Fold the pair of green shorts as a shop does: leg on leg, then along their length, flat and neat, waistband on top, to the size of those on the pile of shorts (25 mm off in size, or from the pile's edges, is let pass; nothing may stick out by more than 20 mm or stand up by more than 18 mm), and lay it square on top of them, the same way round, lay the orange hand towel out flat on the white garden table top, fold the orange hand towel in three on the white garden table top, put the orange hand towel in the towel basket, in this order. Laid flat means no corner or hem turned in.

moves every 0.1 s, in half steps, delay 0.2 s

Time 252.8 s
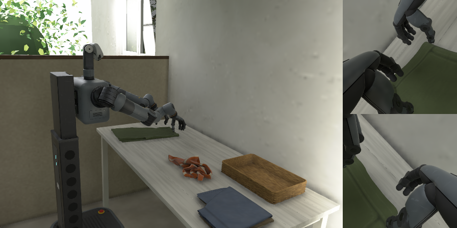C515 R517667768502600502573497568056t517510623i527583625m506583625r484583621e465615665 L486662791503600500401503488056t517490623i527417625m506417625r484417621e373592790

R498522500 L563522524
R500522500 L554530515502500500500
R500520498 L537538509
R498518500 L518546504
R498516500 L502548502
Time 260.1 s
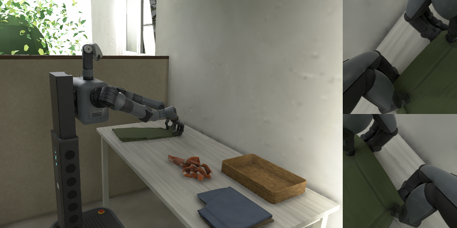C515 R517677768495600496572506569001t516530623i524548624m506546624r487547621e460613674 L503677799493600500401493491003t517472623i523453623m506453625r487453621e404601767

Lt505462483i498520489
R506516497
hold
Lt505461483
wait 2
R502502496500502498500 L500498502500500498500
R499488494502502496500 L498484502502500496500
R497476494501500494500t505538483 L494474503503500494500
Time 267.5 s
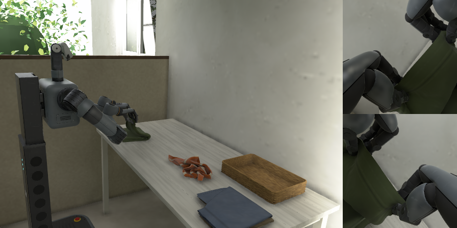C515 R437642730550584519560451563000t516533623i524549625m506547624r487547621e425630620 L424642761548585524413550496001t517469623i524451624m506452625r487453621e292603762

R463526489505500489500 L463526489505500487500
R461530490505500489500 L463530489505500487500
R461532490505500487500 L463532489505500487500
R459532488505498487500 L461532488505500485500
R458534486505498487500e488510499 L459534488507500485500
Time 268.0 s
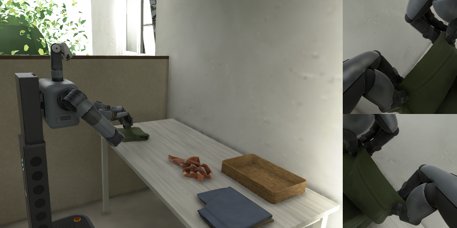C515 R428648727558579522555443561000t516533623i524549625m506548624r487547621e422633618 L415648758555579527419558498001t517469623i524451624m506452625r487453621e280615752

R458534486507500487500e488510501 L458536486507500487500
R460536486507500487500e482512502 L460536486505500487500
R460538486505500487500e480514502 L461538488505500487500
R460538486505500489500e480514504 L463538487505500487500
R462536485505500489500 L463538487505500487500
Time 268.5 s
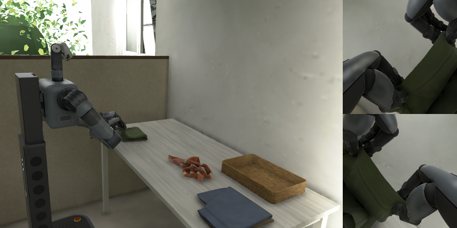C515 R417657724567569527547433557000t516533623i524549625m506548625r487547621e417637618 L404657754565570530426568502001t517469623i524451624m506452625r487453621e270636720

R465536487503500490500 L465536489505500487500
R469536489503500490500 L469534489505500489500
R471532489503500492500 L471534489503498490500e512500441
R471532489503500492500 L473532488503500490500e504496459
R475528490503500494500 L477528490503500492500e500494476
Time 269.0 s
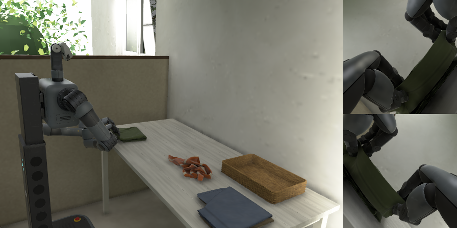C515 R407666721574560529539426554000t516533623i524549625m506548625r487547621e412641619 L394666751572561534434575505001t517469623i524451624m506452625r487453621e275644686

R485518493502500496500 L485518495
hold
hold
hold
hold
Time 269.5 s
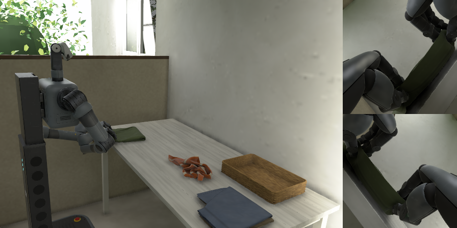C515 R402671718577556531535422553000t516534623i524549625m506548625r487547621e408642620 L389672749575556535439579507001t517469623i524451625m506452625r487453621e276643680

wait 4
R500502500502500500500t505532485i498480489m500491494r500502500 Lt504467486i498520490m500510494r500498500
Rt503517494i500495497m500503498r499508500 Lt502481494i500502498m500498497r499491501
Rt501498500i501512501m500511499r498518500 Lt500499499i501488500m500487500r498480502
Rt501491501i502517501m500515500r499515500 Lt500507501i502483500m500485500r499484501
Rt501488502i502520500m500516500r499509499 Lt499510501i502483499m500484499r499491499
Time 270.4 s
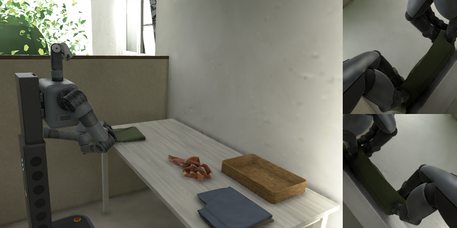C515 R403672719577556531535422552000t516535622i524551625m506549624r487549621e408642620 L389671749575556535439579507002t517468623i524449625m506450625r487450621e276643680

Ri501511499m500512501r499507500 Lt499510501i501488499m500489499r500495499
Rt500497501i500503499m500506501 Lt500503501i500496500m500496500
Ri500498500m500501501 Li500501500
Rt500501500i500498500 Lt500495500i500499500m500499500r500501500
Rm500499500 Lt501489498i500502499m500501499r500503500
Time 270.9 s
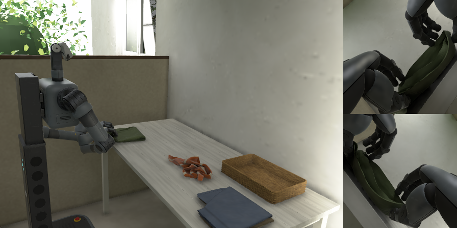C515 R403671719577556531535422552028t517524624i526570625m506569625r486567621e408642620 L389671749575556535439579507030t516477623i526430624m506430624r486433621e276643680

Lt501486497i500504499m500503499
Lt501490498i500504500
R494502497 L494502497m500502500
R481502490 L479502490t499500500r500501500e478488496
R468502485 L468502485t500502500r500502500e466480497
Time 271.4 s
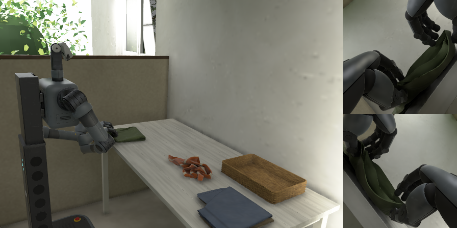C515 R403671718577556531535422552026t517525624i525568625m506568625r486568621e408642620 L389671749575556535439579507014t518464622i525433624m506434624r486435621e276643680

R466502483 L464504483t500502501i500499500e467478491
R468502483 L466502485t500502501
R468502485 L466502485t500502501
R470502485e477512488 L469502489r500501500
R473502487e474514484 L471502493t500508501i500499501m500498501r500495500
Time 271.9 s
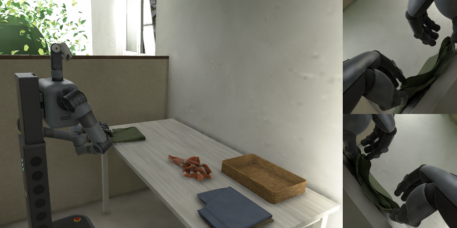C515 R394672714577556531535422552026t517525624i525568625m506568625r486568621e405644619 L381672745575556535439579507017t517467623i525433624m506434624r486437621e269639678

R477502490e479512486 L476502496
R481500492500500502500e481510488 L480500500500500502500
R485492493498500504500e482510484 L482492506499500506500
R487478495497500506500e486508483 L485478509497502506500
R491468495497500508500 L485466509497502508500
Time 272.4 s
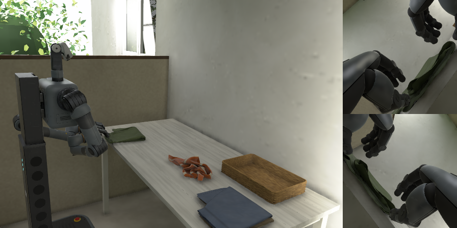C515 R388671711577557531536423552026t517525624i525568625m506568625r486568621e399647615 L374671744575557535438578506026t517474624i525432625m506432625r486432621e265635674

R494460497497500508500 L487462511497500508500
R498462500495500509500 L493462511497500510500
R502466502495500513500 L497466510495500513500
R506468503495500515500 L503470512493500515500
R511470505493500515500 L507472513493500515500
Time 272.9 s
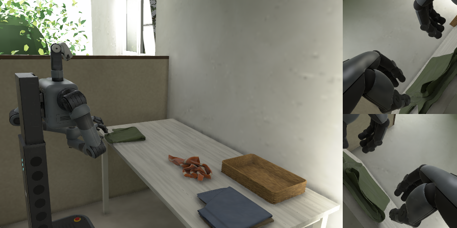C515 R386662710572564529542428555026t517525624i525568625m506568625r486568621e397648613 L370661747569564532431572505026t517474624i525432625m506432625r486432621e256628681

R515472509493500515500 L511472513493500513500
R517474510493500513500 L513472515495500513500
R517478510495500513500 L515476515495500513500
R519480510495500513500 L517478514495500513500
R515484509497500508500 L513484511497500508500
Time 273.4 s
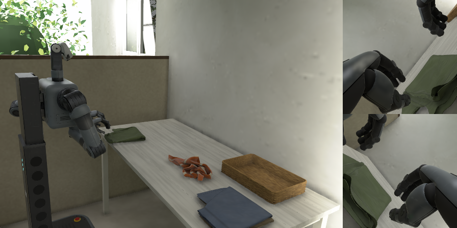C515 R389654712562575524551438560026t517525624i525568625m506568625r486568621e397648613 L373654750560575528422562500026t517474624i525432625m506432625r486432621e247619700

L507494505
hold
R500502498500500500500
R500502500
hold
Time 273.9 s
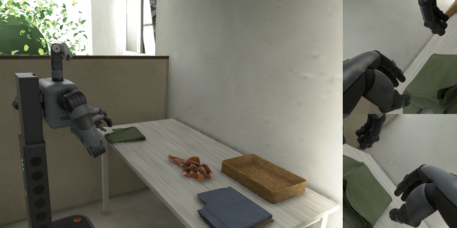C515 R391651714558578523554442561026t517525624i525568625m506568625r486568621e397648614 L375651752556578526419559499026t517474624i525432625m506432625r486432621e246612714

hold
R517500510497502508500t500498500i500502500m500502500r500502500e505496508 L519500510497498508500t500501500i500499500m500499500r500498500
R536496519494504517500t500492500i501508500m500508500r499508500e505496514 L538498519492498517500t500507500i501493500m500493500r499493500
R549496528494506519500t500487500i501513500m500513500r499512500 L549498528490498521500t500513500i501488500m500488500r499489500
R555498529492506521500t500485500i501515500m500516500r499513500 L553498529490498521500t500517500i502484500m500484500r499484500
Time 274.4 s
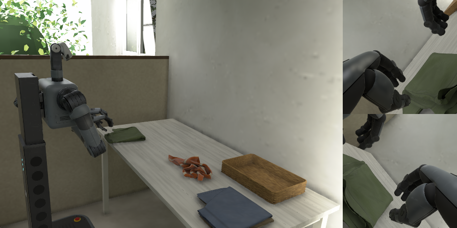C515 R393651715555581521557446561028t517524624i526569625m506569625r485569621e398648614 L377650753553581526417555497027t517475624i525431625m506431625r485431621e247611718

R557498529492504523500r499511500 L559496527490496523500
R559496529492504523500 L561498526490496523500
R559498527492506521500i500502500 L557498531492496523500e585438574
R555498527492506521500 L553496533492496521500e577464553
R555500527492506521500e513486533 L557498531490496521500e572490541
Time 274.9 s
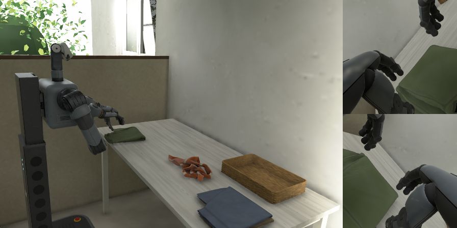C515 R408650723537592512570464562060t517509624i527585625m506586625r484586621e397647620 L392650761534592518407536490061t517492624i527414625m506415625r484414621e266589752

R563500530492506523500e534476537 L565498532490496523500e580514539
R571502533492506523500e558462537 L575500531488498525500e588528534
R580508535492504523500e573448531 L581504531488498523500e597534529
R584514534492504523500e577440527 L587510532490498521500e605536522
R584520534492506523500e573434525 L588518534492498521500
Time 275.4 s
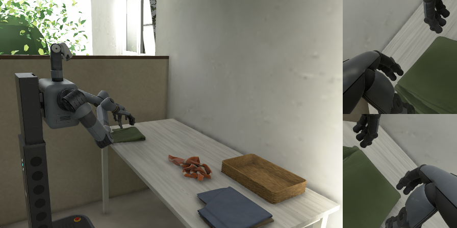C515 R425650731517599502579485560061t517508624i527586625m506586625r484586621e405641630 L409651771512599509402513484062t517493624i527414625m506414625r484414621e288588764

R579526533492506523500e565434524 L583522532492498521500
R575530529494506521500e550438523 L575528529492496519500
R562536522494504519500e534448521 L560534522494496517500
R546538516495504515500e518464520 L546536518495498513500
R531544511497502510500e501486516 L531542513497498508500
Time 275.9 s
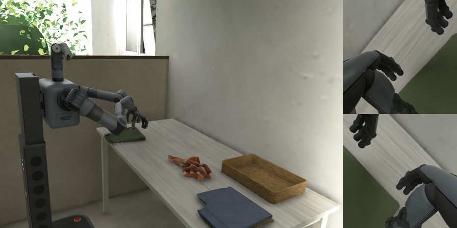C515 R446656740495600494583508556061t517508624i527586625m506586625r484586621e423623638 L430657780491600500402491481062t517493624i527414625m506414625r484414621e318596767

R519554508e491500511 L521552508
R511546505 L511546505
R504526500
L500506500
hold
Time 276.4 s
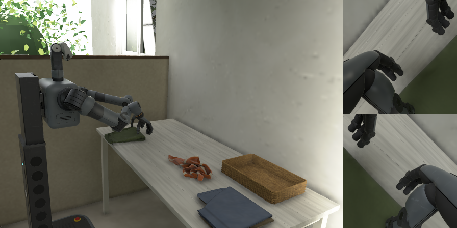C515 R452668743488599491582515555061t517508624i527586625m506586625r484586621e423619643 L437668782485599497403485480062t517493624i527414625m506414625r484414621e333601763

hold
hold
R500514502 L498514500
R502526502502502500500 L498524498
R502530500 L498530498
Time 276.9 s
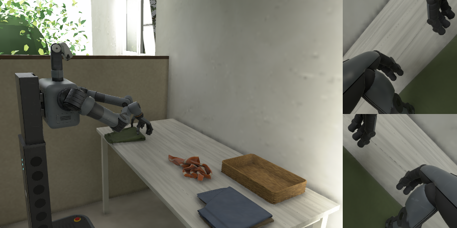C515 R452668743488599492582514555061t517508624i527586625m506586625r484586621e423619642 L436668782486599498403486480062t517493624i527414625m506414625r484414621e333602763

R500528500 L498528500500500498500
R500518500 L498518498
hold
L500502500
hold
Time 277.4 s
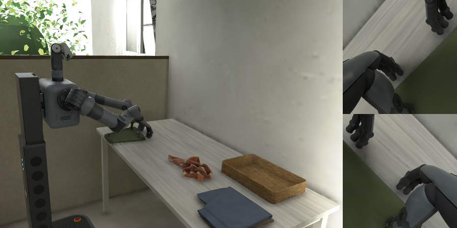C515 R452674743488599493583514554061t517508624i527586625m506586625r484586621e421621643 L436674782487599497403486480062t517493624i527414625m506414625r484414621e332605762

Rt500499500
R500506500t500499499 L500504498
R500508500 L500506498
R498508500 L498508500
R500508500 L498508500
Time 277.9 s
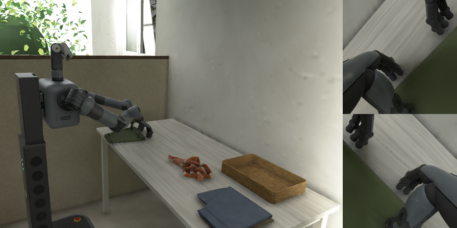C515 R452675743488599493583514554062t517507624i527586625m506586625r484586621e421621643 L436675782487599497403486480062t517493624i527414625m506414625r484414621e333605762

L500508500
R500506498 L500508500
L500508500
R500504500t500501501 L498508498
R500506500 L498510498t500499500
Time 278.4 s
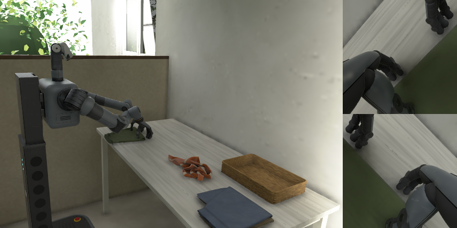C515 R452676743488599493583514554063t517507623i527586625m506586625r484586621e421621643 L436676782487599497403486480062t517493624i527414625m506414625r484414621e333605762

hold
R500506500t500501500 Lm500499500
Rt500501500
Rm500499500
R500506500
Rt500503500i500497500m500497500r500497500 Lt500498500i500502500m500503500r500502500
Rt500508500i499492500m500492500r501492500 Lt500492500i499507500m500508500r501508500
Rt500511500i499488500m500488500r501488500 Lt500489500i499511500m500512500r501511500
Rt500511500i499488500m500488500r501488500 Lt500489500i499511500m500512500r501512500
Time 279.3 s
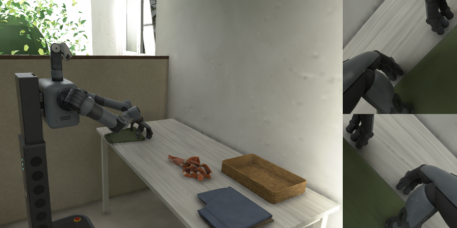C515 R452676743489599493583513554061t517508624i527585625m506586625r484586621e421621643 L436676782488599498403487480061t517492624i527414625m506414625r484414621e332606762

Rt500510500i500495500m500494500r500495500 Lt500490500i499511500m500505500r500505500
Rt500499500m500499500r500495500 Lt500497500i499506500m500504500r500505499
Rt501511498i499493499m500496499r501494500 Lt500497500i500504500
R502506502t502525494i499484497m500491498r501493500 L500508502t500495500
R500508500t504539487i498477493m500487496 Lt501485497i499509498m500504499r501506500
